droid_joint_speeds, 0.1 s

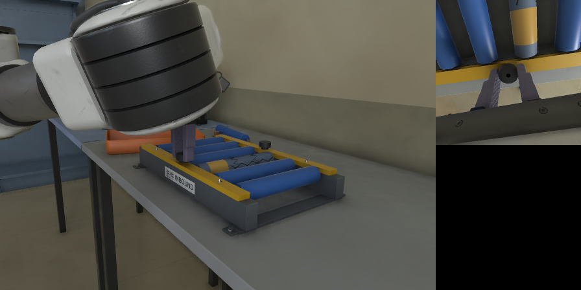R joints 66 98 -72 135 108 -98 -121, 563 11 877, 0 -1 -100, 21 -98 1, 27. Torso joints 505. Base. Camera 342 -560 1043, 45 86 -24, 89 -46 2

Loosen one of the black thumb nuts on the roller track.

[-0.01, -0.17, 0.15, -0.01, 0.00, -0.16, -1.96, 0.80, -0.016, 0.000, 0.000, 0.00]
